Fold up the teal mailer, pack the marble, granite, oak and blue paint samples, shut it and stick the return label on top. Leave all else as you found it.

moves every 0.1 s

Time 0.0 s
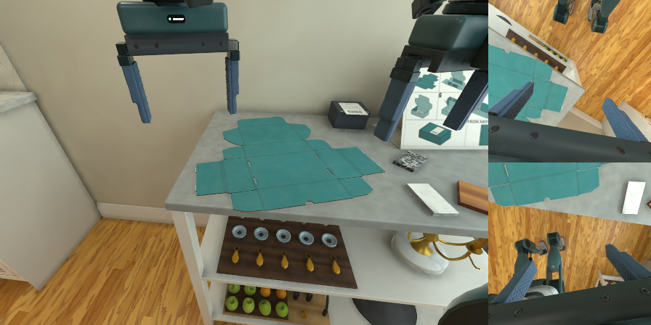C535 R560535316500600499597500526110e614494265 L481532324500600500404500473110e427491274 E485536

hold
R500497500 L500497500
R500490500e500491500 L500490500e500491500
R500482500e500482500 L500482500e500482500
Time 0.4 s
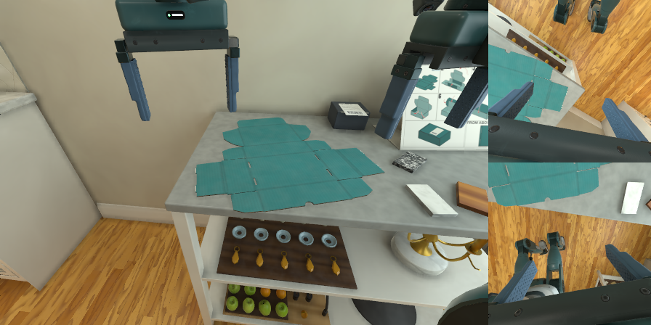C535 R560534316500600499597500526110e614495265 L481532324500600500404500473110e428492273 E485536

R500478500e500477500 L500478500e500477500
R500482500e501480500 L500482500e499479500
R500488500e501487500 L500489500e499486500
hold
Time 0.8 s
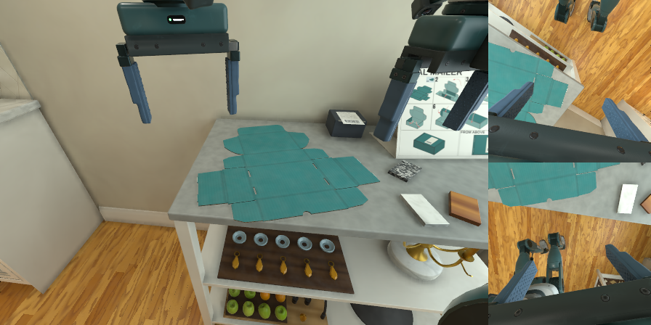C535 R560535316500600499597500526110e614495265 L481533324500600500404500473110e427491274 E485536

R500500500 L500500500
hold
hold
hold
B500499500
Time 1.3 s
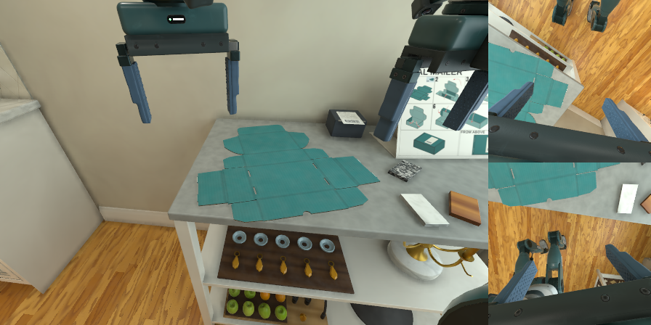C535 R560535316500600499597500526110e614495265 L481532324500600500404500473110e427490273 E485536

B501495498
B502490496
B503485493
B504480491
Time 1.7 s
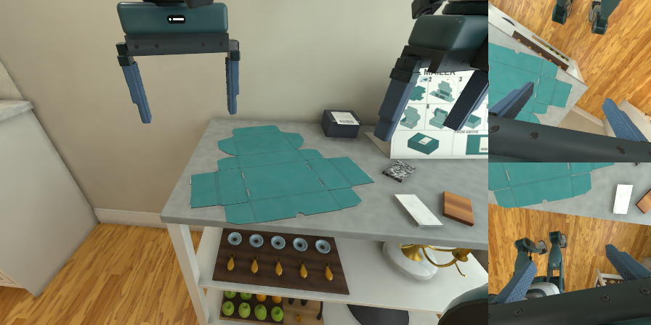C535 R560535316500600499597500526110e613494265 L481532324500600500404500473110e426490273 E485536

B505475490
B505471489
B506468487
B506466485
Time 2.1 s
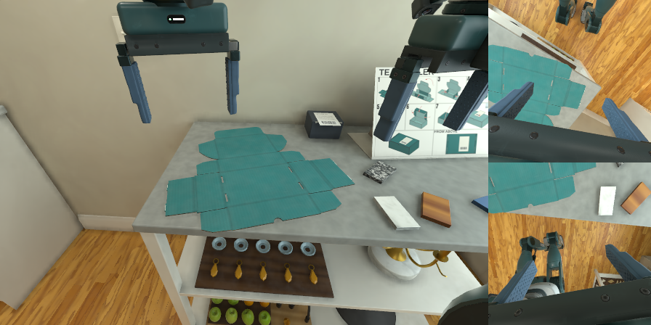C535 R560535316500600499597500526110e612494265 L481532324500600500404500473110e426490272 E485536

B507463484
B507462484
B507461484
B507461484
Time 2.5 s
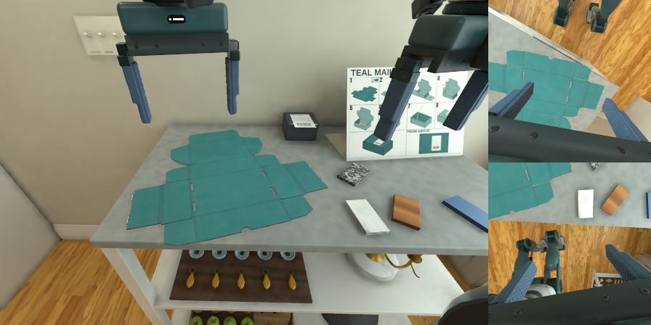C535 R560535316500600499597500526110e612494265 L481532324500600500404500473110e425490272 E485536

B507462484
B506465485
B506467486
B505470488
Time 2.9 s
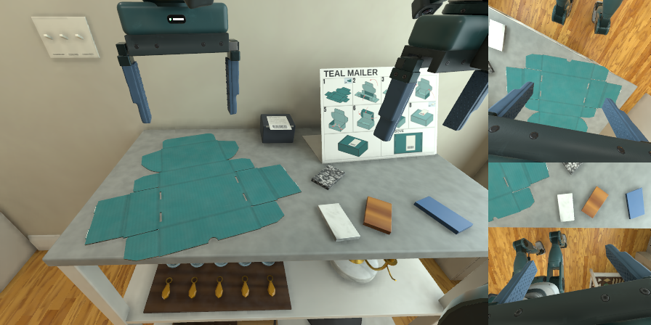C535 R560535316500600499597500526110e612495265 L481532324500600500404500473110e426490272 E485536

B505473489
B504477490
B504482492
B503487495
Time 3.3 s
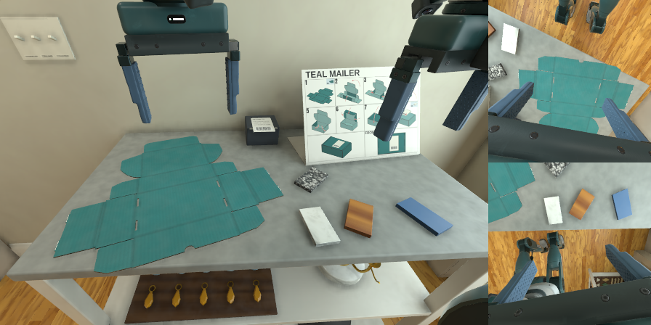C535 R560535316500600499597501526110e613495265 L481532324499600500404500473110e427490273 E485536

B501493497
hold
hold
hold
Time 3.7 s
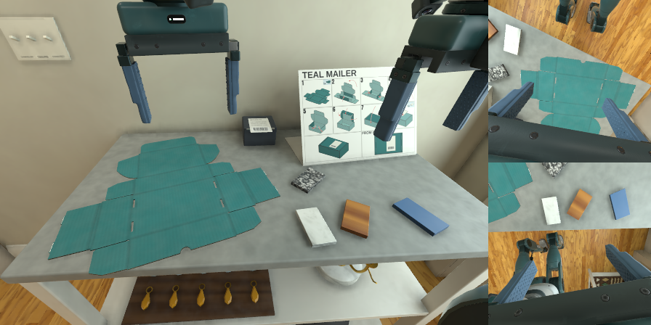C535 R560535316500600499597500526110e614495266 L481532324500600500404500473110e428490274 E485536

hold
hold
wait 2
E505502
E524510
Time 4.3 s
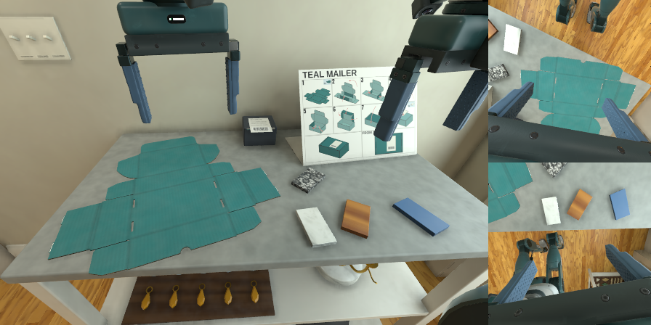C535 R560535316500600499597500526110e614494265 L481532324500600500404500474110e428490274 E485536

E547520
E562526
E553523
hold
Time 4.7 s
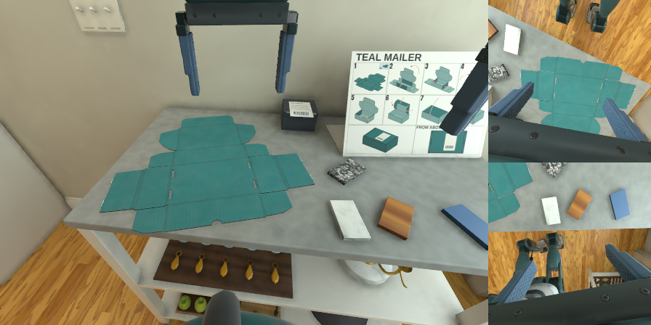C540 R577533303500600499600500506110e619493242 L501531327500600500400500494110e438489288 E497541

hold
hold
hold
hold
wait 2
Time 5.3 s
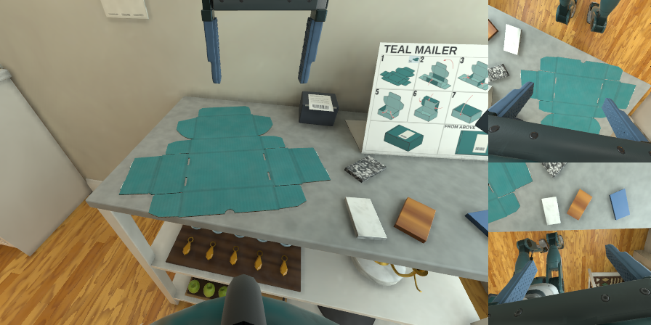C542 R580533299500600499600500501110e619492237 L506530327500600500400500499110e441488292 E500542

Re503504503
Re508511508
Re511516512
Re511517513
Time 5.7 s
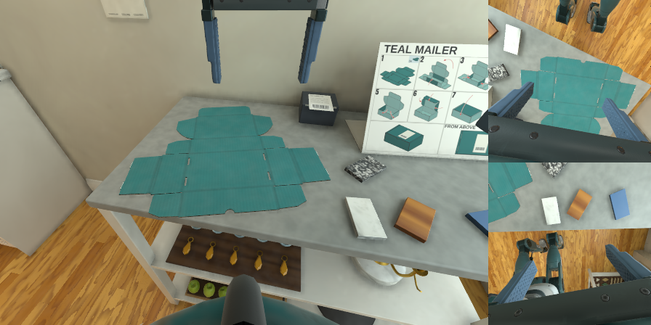C542 R580533299500600499600500501110e622496239 L506530327500600500400500499110e441488292 E500542

R500502501500501501460e511517512 L500501501500499500460
R500519506504505508460e519533505 L496514510500489497460
R500540513510511518460e530563498 L491530521500477493460
R498551513512514524460e532587495 L488538528499471490460
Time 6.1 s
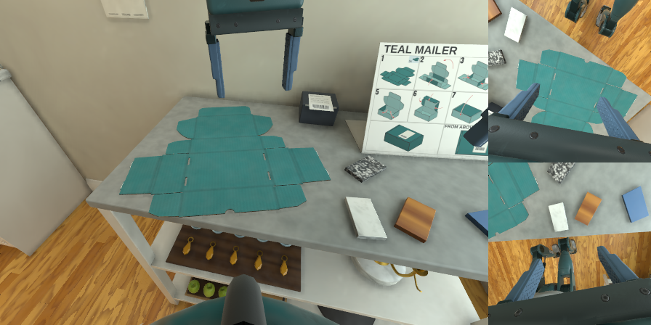C542 R580543302484598509598517491081e630511242 L503538333506600501403506478088e438490293 E500542

R496550509511513524460 L488537528498471490460
R492547504510512523460e509607494 L488534527497472491460
R490546500509512523468e495608486 L488534527497473491466
R489545496507512524500e482598471 L489534528496473491500
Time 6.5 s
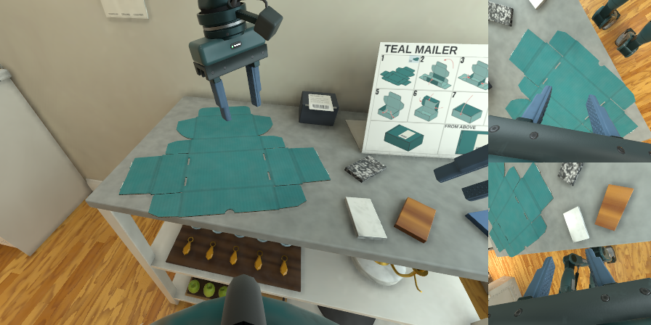C542 R577562303456585527584550479045e635554238 L498553344519598502420516442052e429497297 E500542

R485546489507511527500e468588452 L487536529495471490500
R481547484507511529500e455574435 L487538530493469489500
R476545480506511530500e440565429 L486541531492469489500
R471540479504510530500 L487541530491470489500
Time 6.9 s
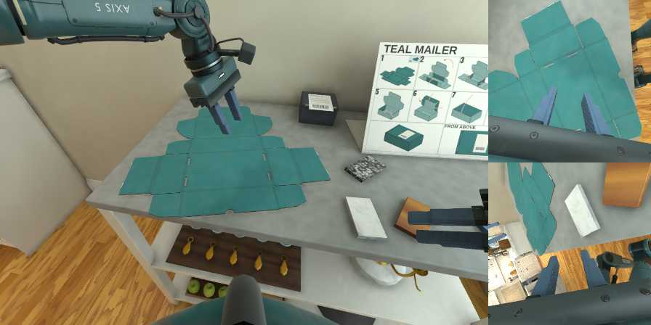C542 R568581297430558542552582474036e618586214 L493569356532595503456518412040e423506301 E500542

R464536478504508531500 L488543529490470489500
R458532479504506531500 L489544527489470488500
R453527482503505529500 L491546523487470488500
R450522486502504524500 L492544518487472489500e495529507
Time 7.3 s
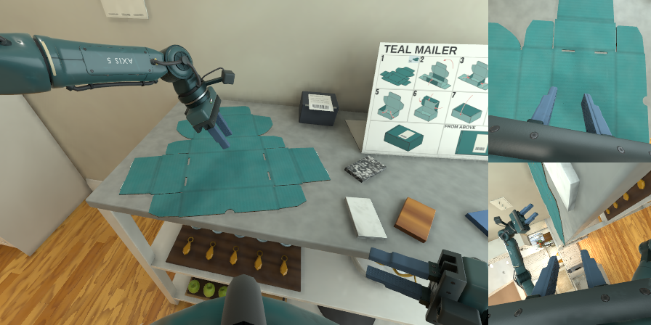C542 R551593289417522552510596476036e583600192 L489588366547588504500505400040e420520305 E500542

R447519491501502514500 L496529511492482493500
R446517495500500505500 L498510504
R444515501e476498494
R447512504
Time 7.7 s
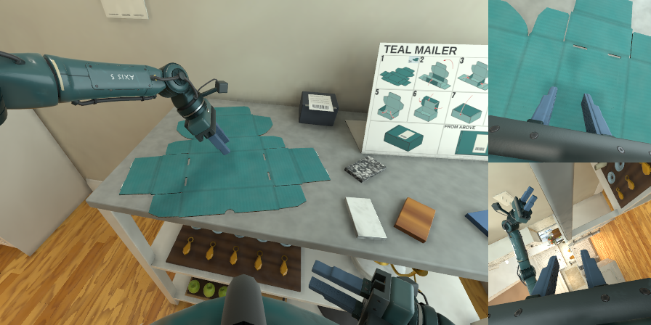C542 R528600288416514553501597476036e563599185 L488593368550587505510500401040e419525306 E500542

R467506504
R488502501
L501500500
hold
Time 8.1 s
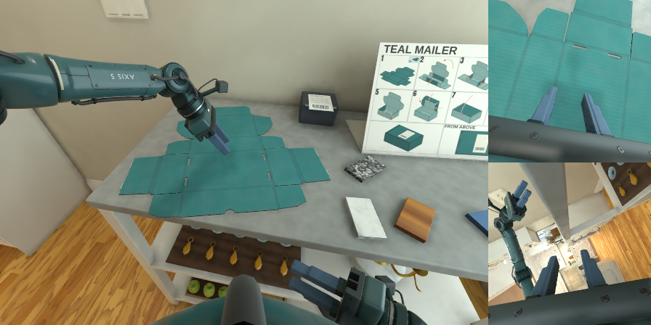C542 R522601288416515553502597476036e560600185 L488593368550587505510501401040e419524306 E500542

L500502500
L500510500
L500519499
L500524499
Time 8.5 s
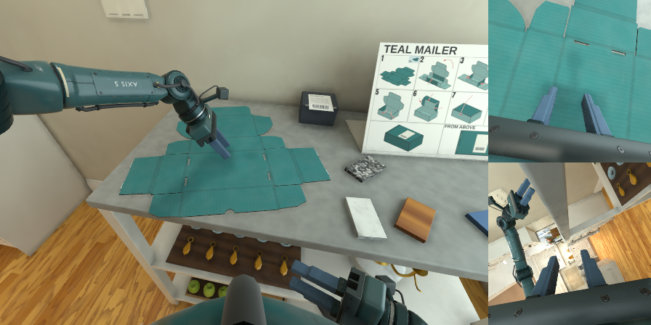C542 R522601288416515553502597476036e560600185 L488598368550587505510500400040e419527307 E500542

L499522498
L498514492
L498507484
L498507477
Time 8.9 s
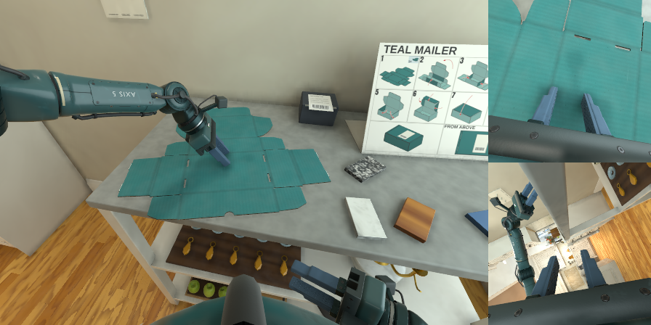C542 R522601288416515552502597476036e560600185 L487601365551586507511501401039e417528306 E500542

L498507474
L498507474
L498507474
L498507474e493489494
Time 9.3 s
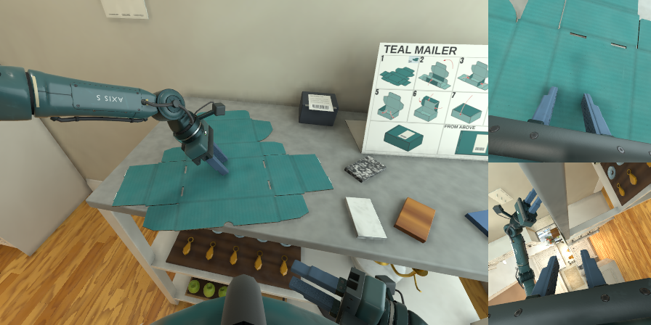C542 R522601289416515552502597476036e560600185 L487601356551586507511501401039e412524303 E500542

L498507474
L498507474
L497507474
L498507474
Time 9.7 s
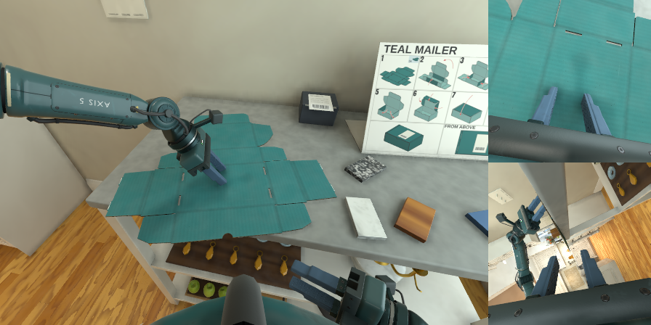C542 R522601288416515552502597476036e560600185 L486601347551586507511501401039e408520300 E500542

L498507475e492495494
L498507474e490500494
L497505475e488503494
L498494482e488501493
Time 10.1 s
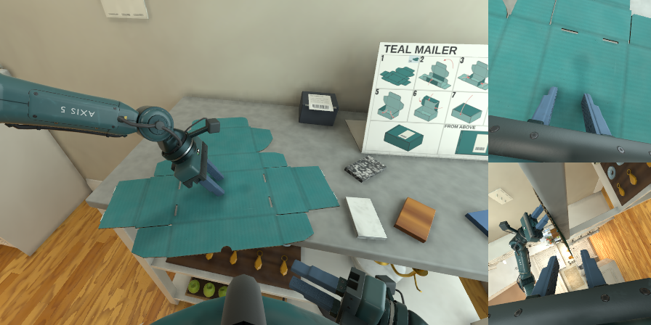C542 R522601288416515552502597476036e560600185 L486601338550586506510501401040e404519297 E500542

L497480492498499500500e490497492
L489466504493490494500
L478463511486481487500
L467468517481475481500
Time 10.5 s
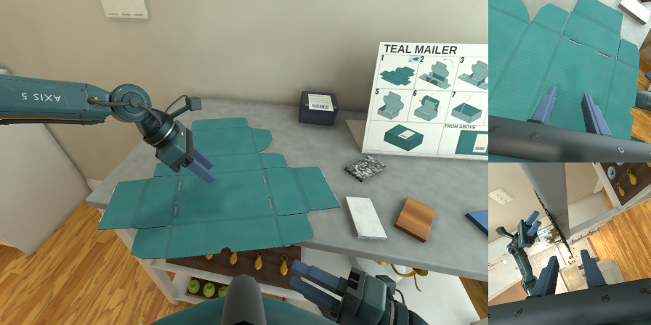C542 R522601288416515552502597476036e560600185 L480588340559580505527486405040e396519291 E500542

L460475519478474479500
L456481521475474479500
L456485522473476479500
L456489522472479479500e488520490
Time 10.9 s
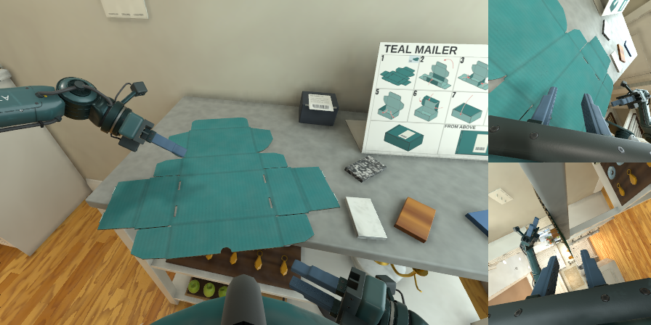C542 R522601288416515552502597476036e560600185 L462580348579560505547443432040e384529282 E500542

L454491523470480479500e494518496
L454493524469482479500e501515504
L456496525468485479500e507520510
L462503526468488480500e516524521
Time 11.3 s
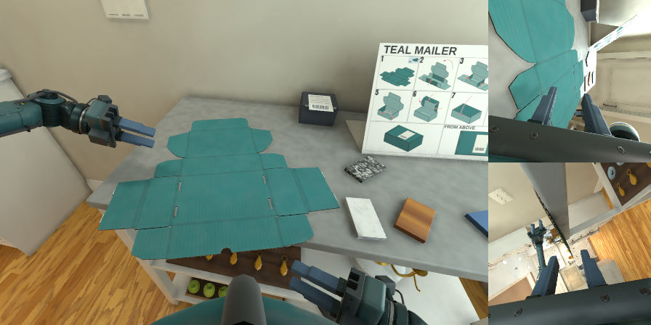C542 R522601288416515552502597476036e560600185 L443578358593536504536410477040e384537283 E500542

L469510526469490481500e525528527
L482509518479494487500
L493505508
hold
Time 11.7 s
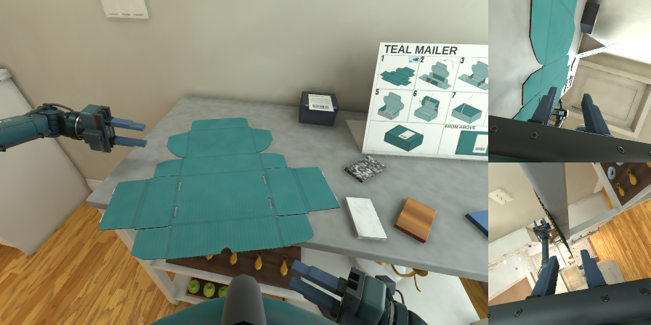C542 R522601288416515553502597476036e560600185 L436581364597522504522403502040e391545291 E500542

L501500500
hold
R499500501 L500500500
R492499509503499500500
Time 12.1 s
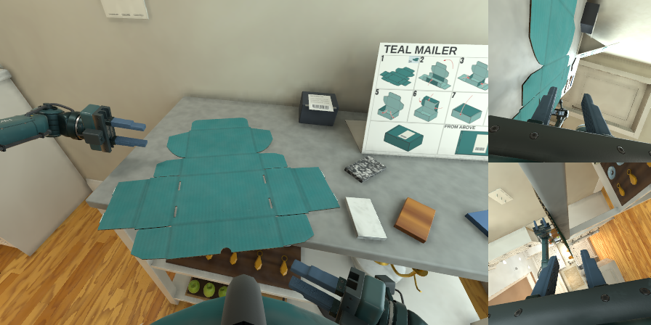C542 R522601289416515552502597476036e560600185 L436581364597523504523403502040e391545291 E500542

R483497518506498501500
R479496524508498501500
R479496525508499501500
R483498523508499500500
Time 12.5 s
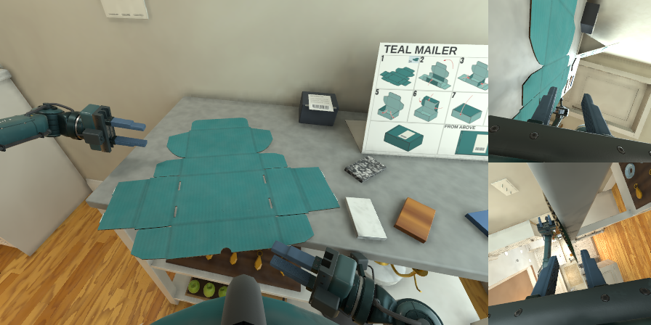C542 R513599298415507552501599487036e557607195 L436581364597523504523403502040e391545291 E500542

R487499521507500500500
R493500514505500500500
hold
hold
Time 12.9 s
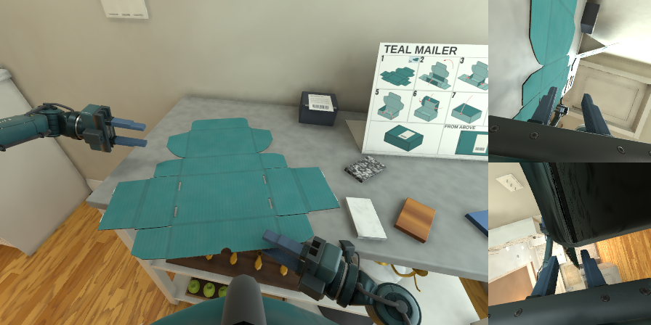C542 R511599303415504552501600493036e556610201 L436581364597523504523403502040e391545291 E500542

hold
hold
R500500500500500500464
hold
hold
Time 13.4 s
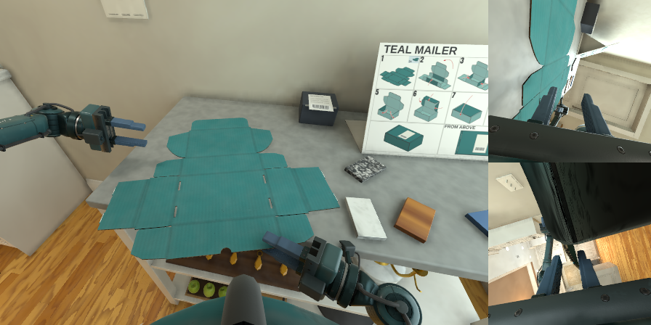C542 R511599303415504552501600493021e556610201 L436581364597523504523403502040e391545291 E500542

hold
hold
hold
R500500500499500500500
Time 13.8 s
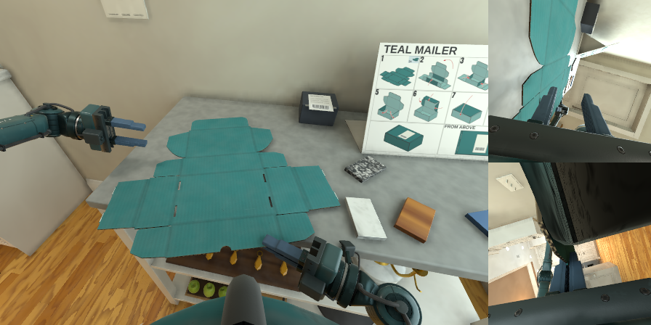C542 R511599303415504552501600493003e556610201 L436581364597523504523403502040e391545291 E500542

R501496501490500499500e498503506
R501490503479500498500e499508518
R500486505471501497500e501514532
R500486506469501496500e502517544
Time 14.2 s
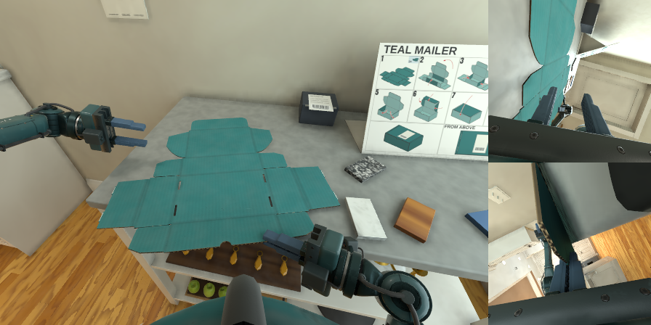C542 R511595304415518549503595469002e556613207 L436581364597523504523403502040e391545291 E500542

R500487507469501496500e501516556
R500488509468501496500e501513566
R500487510468500498500
R501486511468500501500e512502570
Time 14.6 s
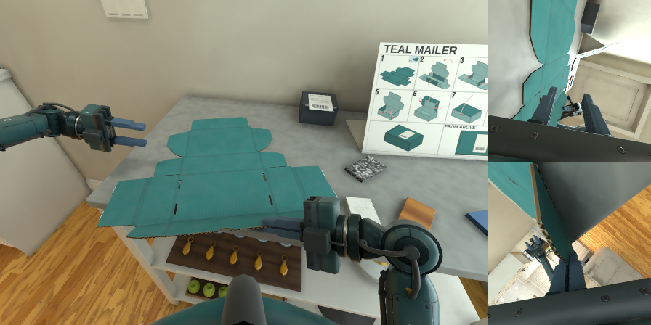C542 R511590307416541536507574433003e556618232 L436581364597523504523403502040e391545291 E500542

R501485512468499503500e528496565
R502485512468498505500e538490558
R504486513469498506500e540485550
R504488514469497507500e539482542
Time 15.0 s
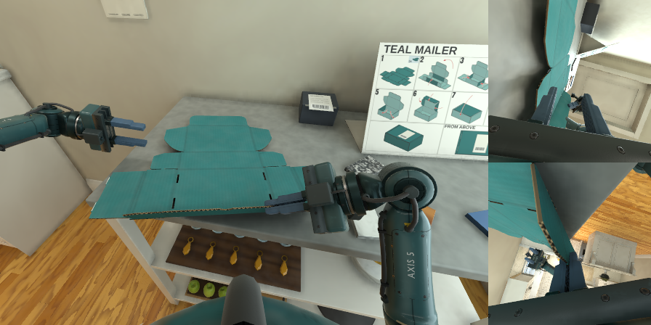C542 R512584312413548513508538408003e570614257 L436581364597523504523403502040e391545291 E500542

R504489515469497507500e537479536
R504490515470496506500e535477531
R503494510479498504500e522484518
Re509493506
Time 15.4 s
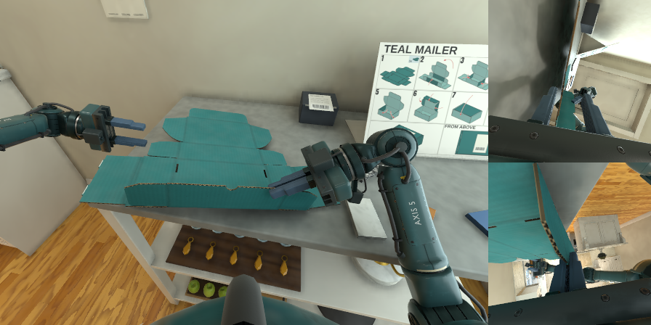C542 R514580318411544490512502401003e583606270 L436581364597523504523403502040e391545291 E500542

hold
R500500500499500501500
hold
hold
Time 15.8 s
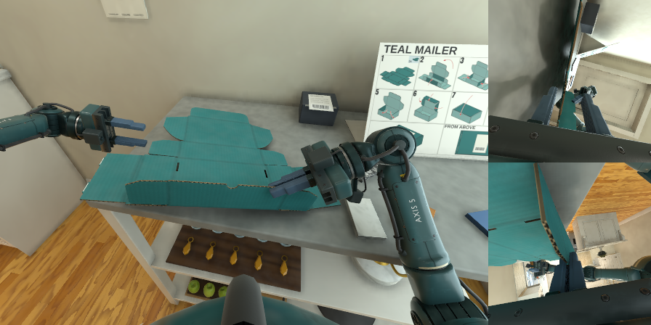C542 R514580318410543490512500401002e583605271 L436581364597523504523403502040e391545291 E500542

L511506502498500499500
L523511503496501498500
L533512504496504498500
L536510504498507499500
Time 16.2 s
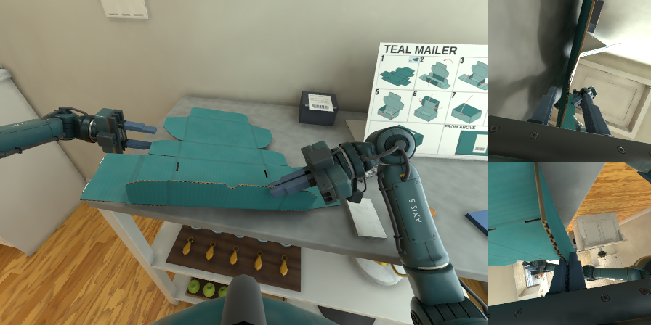C542 R514580318410543490512500401002e583605271 L444584365598521501521402505040e395547294 E500542

L538508503498509500500
L536508502498509500500
L531507500498507500500
L524506498499506500500
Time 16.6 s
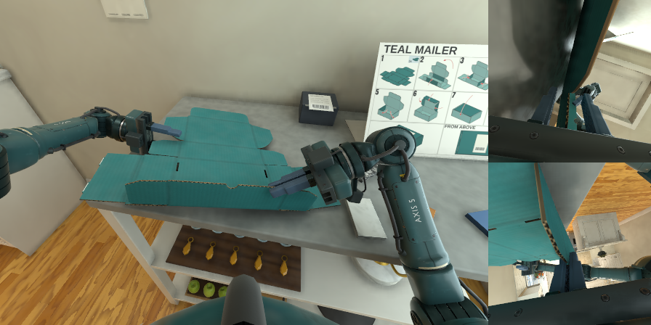C542 R514580318410543490512500401002e583605270 L459588366597520488521402505040e407551302 E500542

L513502499
L505501500
hold
L500500500
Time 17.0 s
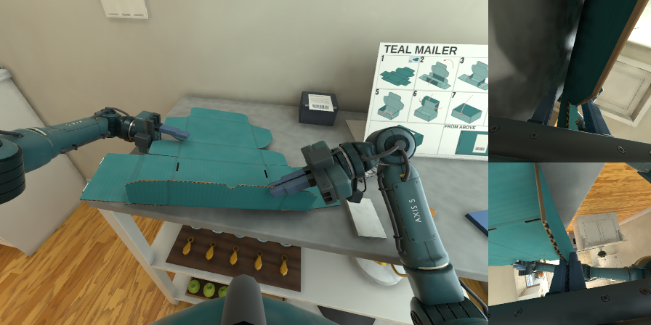C542 R514580318410543490512500401002e583605271 L462588366597520486521402505040e409552303 E500542

L500500500500500500460
hold
hold
hold
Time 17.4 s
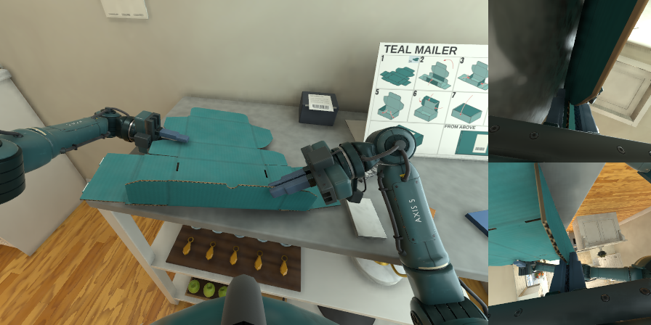C542 R514580318410543490512500401002e583605270 L462588366597520486521402505011e409552303 E500542

hold
hold
L500498500501501500500
L501493499511503501500
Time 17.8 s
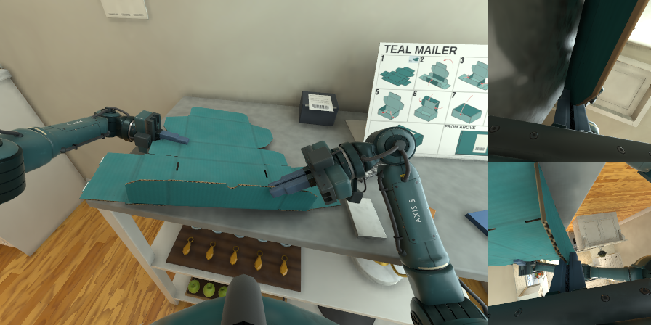C542 R514580318410543490511500401002e583606270 L462588366597521485522402503003e409552303 E500542

L503488499522505502500
L504484497528506502500e486478495
R499500500 L504485496530507502500e485480493
R498502503493499498500 L502489494531506501500e481483489
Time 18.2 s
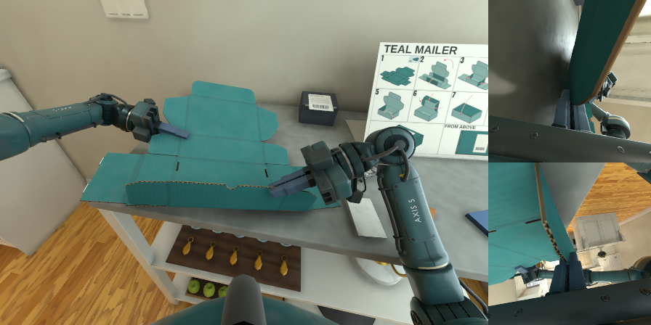C542 R513580318411544489512499401002e583605271 L464582365594530487524410464003e404544301 E500542

R496504507487498496500e504488516 L501495492531506499500e480492488
R494506509483498493500e508482522 L499501492530505497500
R493509509482498491500e504483523 L498506491529504495500
R492511510481498490500e503481524 L497510490527503494500
